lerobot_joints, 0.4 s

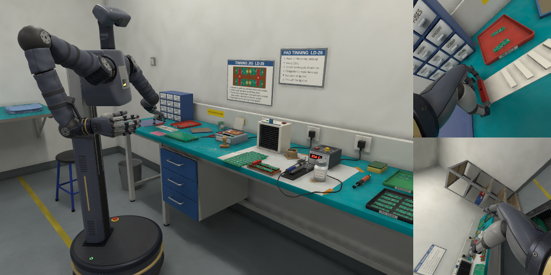R joints 30 118 -111 123 82 83 89, 278 -478 360, 79 59 15, 60 -80 -2, 96, tips 15 -12 123, 21 106 124, 4 106 125, -13 107 122, -28 104 102. L joints 24 41 125 55 -3 -69 -82, 133 801 20, 4 4 -100, -70 -71 -5, 38, tips 15 -10 117, 15 -82 115, 7 -45 62, -10 -42 56, -22 -42 51. Torso joints 757. Base. Camera 594 -1531 579, -3 96 -28, 100 3 -1
{"right_j1.pos": 30.3, "right_j2.pos": 117.7, "right_j3.pos": -110.6, "right_j4.pos": 123.2, "right_j5.pos": 82.1, "right_j6.pos": 83.1, "right_j7.pos": 88.9, "right_grip.pos": 100, "right_thumb_x.pos": 14.9, "right_thumb_y.pos": -12.0, "right_thumb_z.pos": 123.1, "right_index_x.pos": 21.1, "right_index_y.pos": 105.6, "right_index_z.pos": 124.2, "right_middle_x.pos": 3.9, "right_middle_y.pos": 106.3, "right_middle_z.pos": 125.3, "right_ring_x.pos": -12.5, "right_ring_y.pos": 106.7, "right_ring_z.pos": 121.6, "right_little_x.pos": -28.1, "right_little_y.pos": 104.4, "right_little_z.pos": 102.2, "left_j1.pos": 24.5, "left_j2.pos": 40.6, "left_j3.pos": 124.9, "left_j4.pos": 54.7, "left_j5.pos": -3.2, "left_j6.pos": -68.6, "left_j7.pos": -81.8, "left_grip.pos": 40, "left_thumb_x.pos": 14.8, "left_thumb_y.pos": -10.5, "left_thumb_z.pos": 116.6, "left_index_x.pos": 15.5, "left_index_y.pos": -81.7, "left_index_z.pos": 115.4, "left_middle_x.pos": 6.7, "left_middle_y.pos": -45.1, "left_middle_z.pos": 62.4, "left_ring_x.pos": -10.4, "left_ring_y.pos": -42.0, "left_ring_z.pos": 55.9, "left_little_x.pos": -22.1, "left_little_y.pos": -42.0, "left_little_z.pos": 50.7, "t1.pos": 757.2, "forward.pos": 0.0, "left.pos": 0.0, "turn_left.pos": 0.0}

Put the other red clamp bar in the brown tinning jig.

{"right_j1.pos": 30.3, "right_j2.pos": 117.8, "right_j3.pos": -110.4, "right_j4.pos": 123.1, "right_j5.pos": 82.1, "right_j6.pos": 82.9, "right_j7.pos": 89.1, "right_grip.pos": 100, "right_thumb_x.pos": 14.9, "right_thumb_y.pos": -12.0, "right_thumb_z.pos": 123.1, "right_index_x.pos": 21.1, "right_index_y.pos": 105.6, "right_index_z.pos": 124.3, "right_middle_x.pos": 3.9, "right_middle_y.pos": 106.3, "right_middle_z.pos": 125.3, "right_ring_x.pos": -12.6, "right_ring_y.pos": 106.7, "right_ring_z.pos": 121.6, "right_little_x.pos": -28.2, "right_little_y.pos": 104.3, "right_little_z.pos": 102.2, "left_j1.pos": 36.1, "left_j2.pos": 30.4, "left_j3.pos": 117.2, "left_j4.pos": 79.7, "left_j5.pos": -0.8, "left_j6.pos": -74.9, "left_j7.pos": -83.2, "left_grip.pos": 24, "left_thumb_x.pos": 15.8, "left_thumb_y.pos": -26.5, "left_thumb_z.pos": 114.5, "left_index_x.pos": 17.0, "left_index_y.pos": -67.3, "left_index_z.pos": 112.3, "left_middle_x.pos": 6.7, "left_middle_y.pos": -45.1, "left_middle_z.pos": 62.3, "left_ring_x.pos": -10.6, "left_ring_y.pos": -42.2, "left_ring_z.pos": 55.8, "left_little_x.pos": -21.6, "left_little_y.pos": -42.0, "left_little_z.pos": 50.5, "t1.pos": 756.3, "forward.pos": -0.2, "left.pos": 0.0, "turn_left.pos": 0.0}
